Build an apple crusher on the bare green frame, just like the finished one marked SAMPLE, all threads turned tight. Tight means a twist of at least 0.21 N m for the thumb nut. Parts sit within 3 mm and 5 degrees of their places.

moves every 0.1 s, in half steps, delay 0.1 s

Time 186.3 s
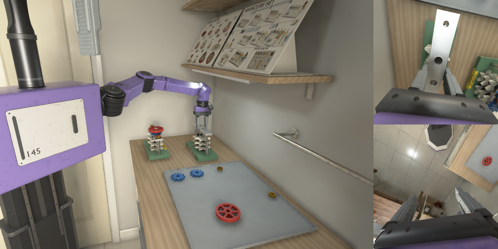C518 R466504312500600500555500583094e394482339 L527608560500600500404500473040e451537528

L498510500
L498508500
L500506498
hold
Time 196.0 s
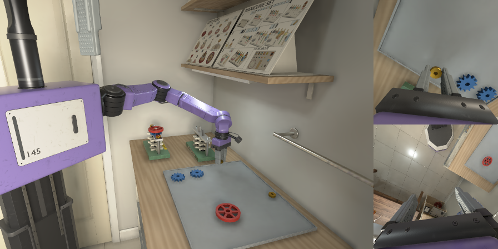C518 R466504312500600500555500583094e394482339 L547627502501600500427500432028e468545521

L478398552500476502500e457470521
L471420573500474502500
L463438592500472502500
L460450604500472502500
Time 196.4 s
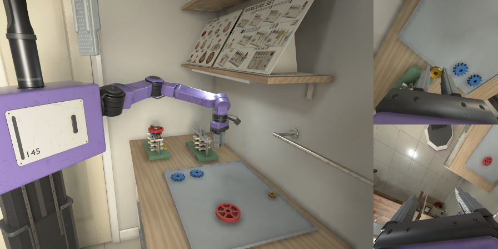C518 R466504312500600500555500583094e394482339 L543611511500600500436500423028e460540525

L457470612500474500500
L457492610500476500500
L461512594500484500500
L469518573502490500500
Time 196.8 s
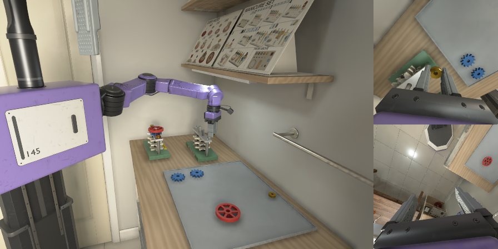C518 R465504312500600500555500583094e394482339 L536606528500600499448499414028e453538527

L483516544
hold
L497502506
hold
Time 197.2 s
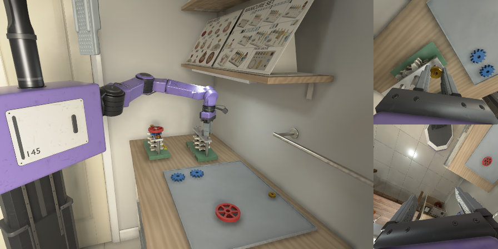C518 R466504312500600500555500583094e394482340 L534609536500600500451500413028e451538528

hold
hold
L500500500
L500504498
L500508498
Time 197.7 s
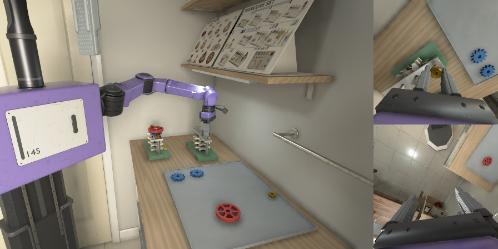C518 R466504312500600500555500583094e394482340 L533609536500600500451500413028e451538528

L500510498
L500510498
L500510500498502500500
L500510500
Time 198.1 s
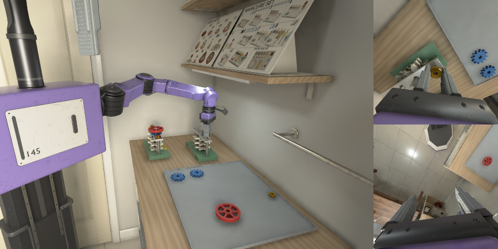C518 R466504312500600500555500583094e394482340 L534610536500600500451500413028e452539528

L500510500
L498510500500500500500
L498510500
L498510498
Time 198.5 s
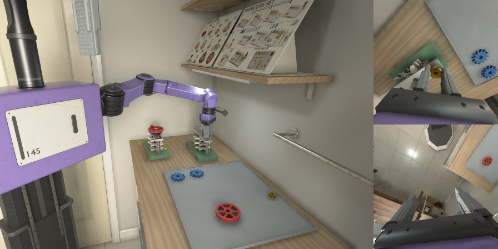C518 R466504312500600500555500583094e394482340 L534612536500600499450500413028e452539528

L500510498e502496498
L500510498
hold
L500498500
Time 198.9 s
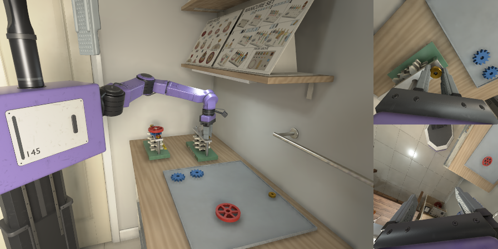C518 R465504312500600500555500583094e394482340 L533613536500600500450500413028e452539528

hold
hold
hold
hold
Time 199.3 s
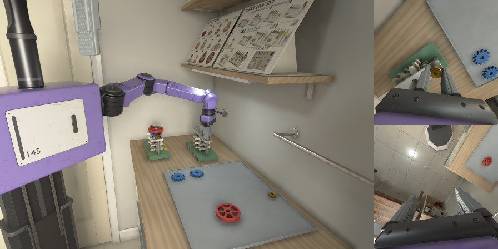C518 R466504312500600500555500583094e394482339 L533613536500600500450500413028e452539528

hold
L500500498500538500504
L500500498500578500500
L500500500500610500500
L500500500500620500500
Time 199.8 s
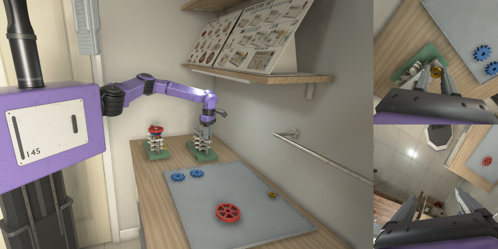C518 R465504312500600500555500583094e394482339 L533613536500600500431500428029e452539528

L500500500500622500500
L500500500500624500500
L500500500500624500500
L500500500500624500500
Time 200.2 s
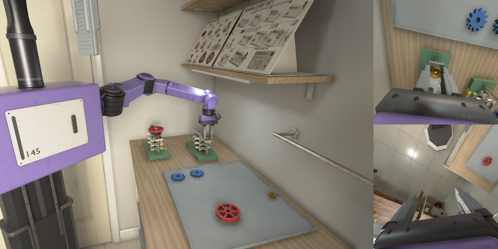C518 R465504312500600500555500583094e394482339 L533613536500600500401500488029e452538528

L500500500500624500500e502492498
L502500500500616500500
L502500500500584500500
L502500500500546500510
